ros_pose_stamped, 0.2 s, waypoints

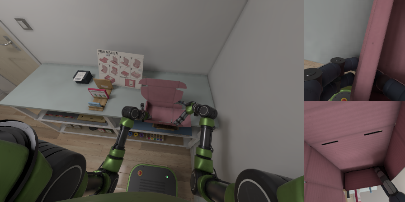R 532 -120 875, 5 70 -72, -99 14 7, 126, tips 0 -101 128, 12 102 129, -12 100 130. L 484 120 821, 33 10 -94, 14 -99 -6, 7, tips 0 21 142, 12 -1 144, -12 -5 144. Base. Head 7 54. Camera 104 9 1586, 58 7 -81, 12 -99 0
right_pose: {position: {x: 0.5316, y: -0.1201, z: 0.8745}, orientation: {x: -0.596, y: 0.709, z: 0.272, w: 0.261}}
right_gripper: {position: 0.1261}
right_thumb: {thumb_x: 0.0000, thumb_y: -0.1013, thumb_z: 0.1280}
right_index: {index_x: 0.0115, index_y: 0.1020, index_z: 0.1288}
right_middle: {middle_x: -0.0115, middle_y: 0.1004, middle_z: 0.1298}
left_pose: {position: {x: 0.4840, y: 0.1202, z: 0.8214}, orientation: {x: -0.982, y: -0.065, z: -0.170, w: 0.041}}
left_gripper: {position: 0.0070}
left_thumb: {thumb_x: 0.0000, thumb_y: 0.0210, thumb_z: 0.1424}
left_index: {index_x: 0.0115, index_y: -0.0015, index_z: 0.1438}
left_middle: {middle_x: -0.0115, middle_y: -0.0046, middle_z: 0.1437}
base: {forward: 0.0000, left: 0.0000, turn_left: 0.000}
head: {pan: 0.121, tilt: 0.948}

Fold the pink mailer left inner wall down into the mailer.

right_pose: {position: {x: 0.5321, y: -0.1087, z: 0.8643}, orientation: {x: -0.595, y: 0.702, z: 0.282, w: 0.270}}
right_thumb: {thumb_x: 0.0000, thumb_y: -0.1025, thumb_z: 0.1267}
right_index: {index_x: 0.0115, index_y: 0.1020, index_z: 0.1287}
right_middle: {middle_x: -0.0115, middle_y: 0.1019, middle_z: 0.1284}
left_pose: {position: {x: 0.4829, y: 0.1205, z: 0.8194}, orientation: {x: -0.982, y: -0.066, z: -0.171, w: 0.035}}
left_gripper: {position: 0.0000}
left_thumb: {thumb_x: 0.0000, thumb_y: 0.0000, thumb_z: 0.1343}
left_index: {index_x: 0.0115, index_y: 0.0185, index_z: 0.1320}
left_middle: {middle_x: -0.0115, middle_y: 0.0174, middle_z: 0.1298}
base: {forward: 0.0002, left: 0.0005, turn_left: 0.000}
head: {pan: 0.118, tilt: 0.948}
